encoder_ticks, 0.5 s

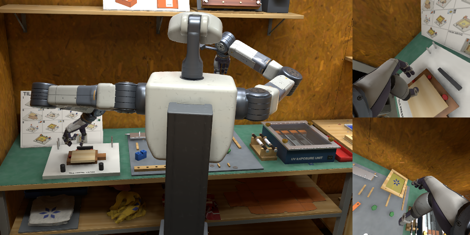R joints 91 33 -67 97 -119 94 -123, 611 -125 405, 0 0 -100, 100 0 0, 96, tips 15 -12 123, 21 106 124, 4 106 125, -13 107 122, -28 104 102. L joints 67 77 -93 104 47 -91 129, 428 535 104, -1 2 -100, 7 -100 -2, 37, tips 15 -21 124, 23 -73 126, 7 -73 125, -10 -40 66, -22 -39 59. Torso joints 822. Base. Camera -1159 2 869, 93 3 -36, 5 -100 4
3080,2429,1285,3155,691,3122,644,96,15,-12,123,21,106,124,4,106,125,-13,107,122,-28,104,102,2812,2926,993,3231,2588,1014,3520,37,15,-21,124,23,-73,126,7,-73,125,-10,-40,66,-22,-39,59,822,0,0,2048

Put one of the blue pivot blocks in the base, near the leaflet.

3080,2429,1285,3155,691,3122,643,96,15,-12,123,21,106,124,4,106,125,-13,107,122,-28,104,102,2826,2818,971,3349,2528,962,3531,37,15,-21,124,23,-73,125,7,-73,125,-10,-40,66,-21,-39,58,822,0,0,2048
